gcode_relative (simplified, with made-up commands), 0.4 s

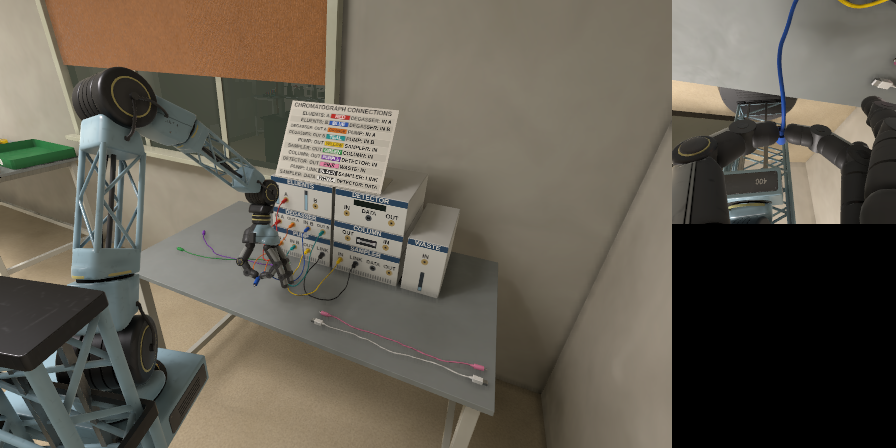R 500 -131 124, -39 -6 -92, -6 -99 9, 4, tips 0 -17 158, 30 95 176, 0 11 159, -30 98 175. Base. Camera -340 -492 774, 88 13 -45, 16 -99 4

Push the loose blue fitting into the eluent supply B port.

G91 G1 X13.9 Y-14.2 Z43.7 A-1.0 B0.6 C31.8 S0.0
M100 (thumb) 0.0 5.0 -3.9
M100 (middle) 0.0 -8.1 -6.1
M100 (ring) 0.0 -3.0 1.2
